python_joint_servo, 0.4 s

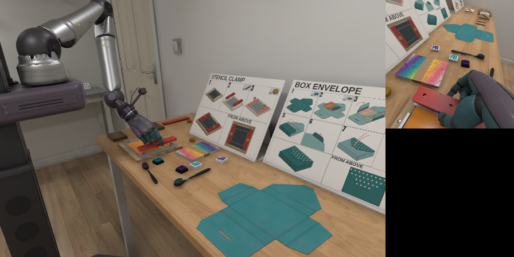R joints -39 70 -17 129 59 -33 78, 388 -31 53, 47 4 -88, 1 -100 -3, 19, tips 16 23 124, 15 70 125, 7 44 65, -10 42 57, -21 41 52. Torso joints 817. Base. Camera -11 -924 419, 51 80 -32, 83 -55 -8
arm.servo_j([-0.678, 1.216, -0.288, 2.250, 1.029, -0.582, 1.359])
arm.gripper.move(0.019)
arm.move_thumb(0.016, 0.023, 0.124)
arm.move_index(0.015, 0.070, 0.125)
arm.move_middle(0.007, 0.044, 0.065)
arm.move_ring(-0.010, 0.042, 0.057)
arm.move_little(-0.021, 0.041, 0.052)
torso.move(0.817)
base.move(0.000, 0.000, 0.000)

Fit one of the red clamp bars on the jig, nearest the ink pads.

arm.servo_j([-0.694, 1.206, -0.296, 2.240, 1.068, -0.545, 1.313])
arm.gripper.move(0.004)
arm.move_thumb(0.017, 0.034, 0.122)
arm.move_index(0.017, 0.059, 0.123)
arm.move_middle(0.007, 0.044, 0.064)
arm.move_ring(-0.010, 0.043, 0.056)
arm.move_little(-0.022, 0.041, 0.051)
